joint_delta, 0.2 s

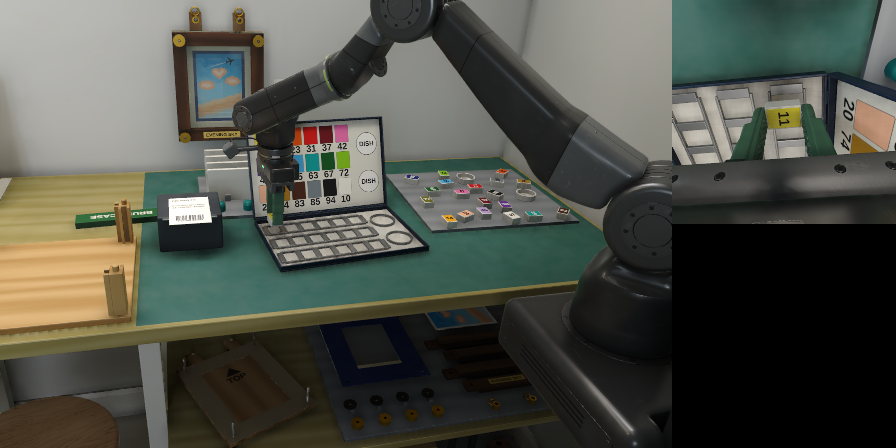R joints -44 66 53 0 61 -52, 583 416 845, 0 0 -100, 99 11 0, 33. Torso joints 487. Base. Camera -512 598 1382, 86 -25 -45, -25 -97 5

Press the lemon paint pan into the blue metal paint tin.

R501499500500501499468 B500500500
